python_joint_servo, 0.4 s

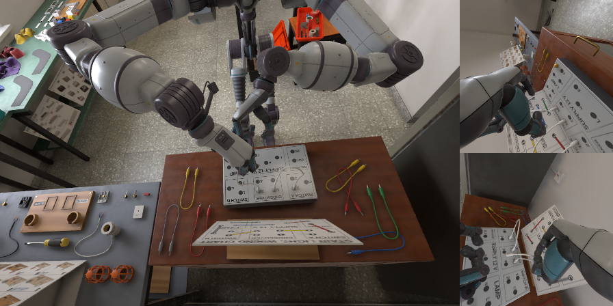R joints 125 45 -97 101 92 -51 7, 762 -79 248, 1 0 -100, 65 76 1, 0, tips 24 49 134, 28 65 136, 9 56 78. L joints 86 36 -66 130 35 -75 -19, 651 -26 190, 74 18 -65, -11 98 15, 28, tips 24 -25 133, 25 -91 135, 9 -54 93. Torso joints 464. Base. Camera 1030 -27 799, -49 -12 -86, 3 99 -16
right.servo_j([2.178, 0.787, -1.696, 1.765, 1.612, -0.898, 0.127])
right.gripper.move(0.000)
right.move_thumb(0.024, 0.049, 0.134)
right.move_index(0.028, 0.065, 0.136)
right.move_middle(0.009, 0.056, 0.078)
left.servo_j([1.505, 0.625, -1.157, 2.261, 0.612, -1.303, -0.332])
left.gripper.move(0.028)
left.move_thumb(0.024, -0.025, 0.133)
left.move_index(0.025, -0.091, 0.135)
left.move_middle(0.009, -0.054, 0.093)
torso.move(0.464)
base.move(0.000, 0.000, 0.000)

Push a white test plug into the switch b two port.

right.servo_j([2.180, 0.786, -1.697, 1.767, 1.610, -0.899, 0.130])
right.move_thumb(0.027, 0.067, 0.124)
right.move_index(0.031, 0.049, 0.125)
left.servo_j([1.582, 0.600, -1.141, 2.147, 0.775, -1.308, -0.446])
